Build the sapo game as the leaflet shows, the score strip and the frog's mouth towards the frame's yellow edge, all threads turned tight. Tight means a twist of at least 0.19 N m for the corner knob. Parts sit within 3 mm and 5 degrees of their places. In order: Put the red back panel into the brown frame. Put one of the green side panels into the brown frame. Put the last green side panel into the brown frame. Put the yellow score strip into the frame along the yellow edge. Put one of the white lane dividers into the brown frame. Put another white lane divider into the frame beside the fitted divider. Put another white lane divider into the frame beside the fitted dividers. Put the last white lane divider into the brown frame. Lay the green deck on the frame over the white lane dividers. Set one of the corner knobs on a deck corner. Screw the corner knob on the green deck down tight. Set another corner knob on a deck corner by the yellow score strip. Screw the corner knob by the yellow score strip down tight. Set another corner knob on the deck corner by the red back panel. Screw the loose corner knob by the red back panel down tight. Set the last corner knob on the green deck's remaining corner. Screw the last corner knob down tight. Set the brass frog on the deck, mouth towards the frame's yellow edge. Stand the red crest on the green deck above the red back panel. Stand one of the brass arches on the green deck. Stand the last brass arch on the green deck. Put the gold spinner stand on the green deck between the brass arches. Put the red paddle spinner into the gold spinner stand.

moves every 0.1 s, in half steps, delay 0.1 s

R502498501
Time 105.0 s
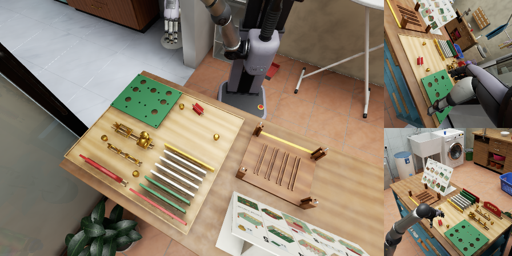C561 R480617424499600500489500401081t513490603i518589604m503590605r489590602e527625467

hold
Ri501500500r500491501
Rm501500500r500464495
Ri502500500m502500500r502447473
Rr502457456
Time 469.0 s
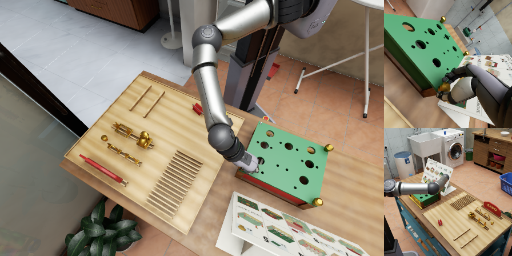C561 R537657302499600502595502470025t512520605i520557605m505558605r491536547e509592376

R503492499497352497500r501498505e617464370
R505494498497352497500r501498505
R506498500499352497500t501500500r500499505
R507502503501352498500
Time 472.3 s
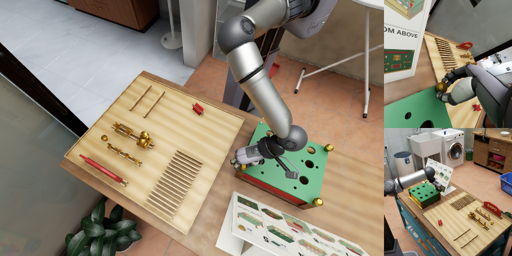C561 R536656302500600500400500504021t511519605i520553605m505551605r491534555e525575356

R507500498500648500500t503509498i500497499m500497499r500500498
R506500500500648500500t503510498i499496499m500496499r500500498
R507498498500648500500t504511498r500500498
R505498498500648500500t504510498m500495498r500500498
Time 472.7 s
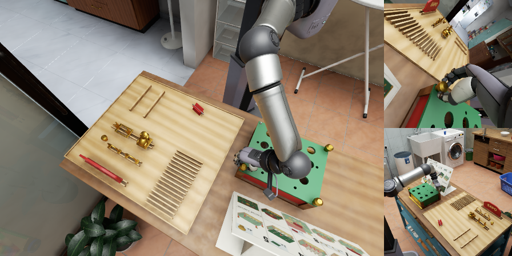C561 R537656302500600500431500572019t510521604i520553605m505551605r491534552e537577348

R503498497500650500500i499495499r500500498
R503498499500650500500r500501498
R501498498500650500500
R498498499503648499500
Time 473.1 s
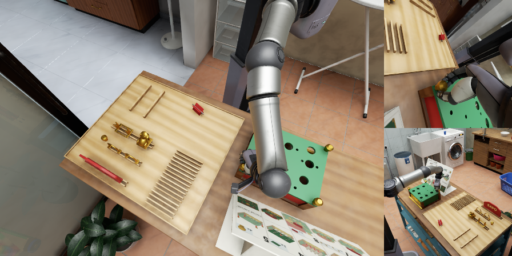C561 R538656301500600499494501600018t512522604i519554605m505550605r491534550e541584346

R498496499503648499500t502509498i500494498m500497499r500501498
R496496499503648499500
R497496501501622498500
R499496504501580498500
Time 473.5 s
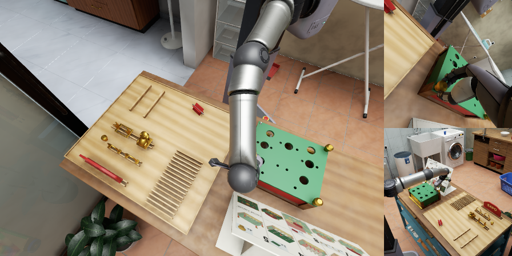C561 R538657300499600500573501568017t511522604i520554605m505549604r491535547e532586350

R500496504
hold
hold
hold
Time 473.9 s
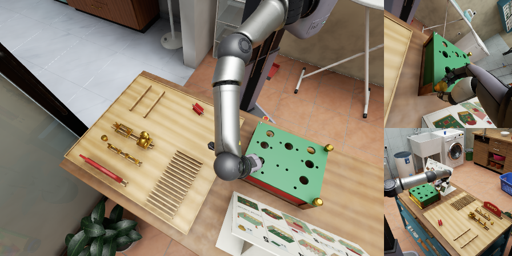C561 R538657300500600500592500539017t511522604i520553605m506550605r491535547e524585356

hold
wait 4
Rt505510498r500501500
hold
hold
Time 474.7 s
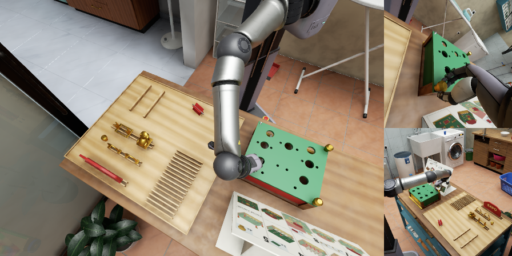C561 R538657300500600500592500538017t511522604i520553605m506549604r491536547e524585356

R500496506500496500500t503506499i499497499m500498499
R500498506500484500500t500501500i500499500m500499500
R500498506498446499500t500499500i500501500m500501500
R499498508497404501500t500498500i500503500m500503500
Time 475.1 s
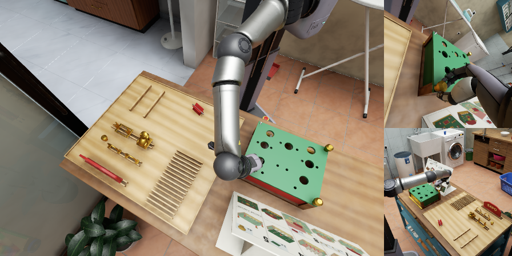C561 R538656300500600500592500540018t511521604i520554605m506549605r491536547e524585356

R500498506497372501500t500497500i500504500m500504500
R500498506500358500500t500495500i500505500m500508500r500499501
R500498504500352500500t501498500i500504500m500510500r500498504
R500498504502350501500i500503500m500507500r500498506
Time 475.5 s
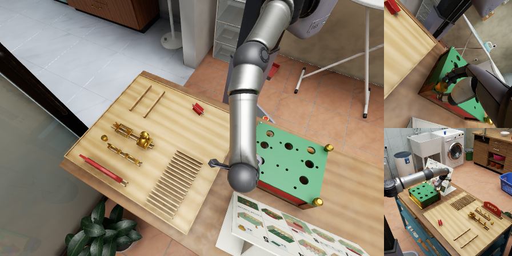C561 R538656301500600499555501583026t511517604i520558605m506555605r491536547e536586348

R499496504500348500500t501501500r500498505
R497494503500348500500t501501500r500499504
R497494501500348500500r500500503
R498496499500348500500
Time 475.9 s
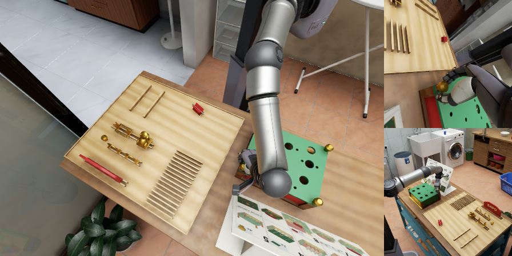C561 R537656301500600499478501598032t512517604i520561605m506562605r491533553e540582346

R500496500500348500500
R502496501500350500500
R502496501498350499500
R503496499498352499500
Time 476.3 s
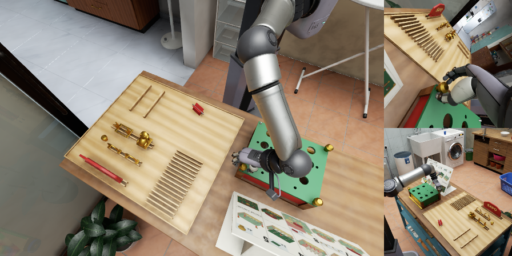C561 R536656301501600500414500551031t512517604i520561605m506562605r491534555e534575350

R504498500498368499500
R506498500498388499500
R509500499498406499500
R513500499498406499500e425646600
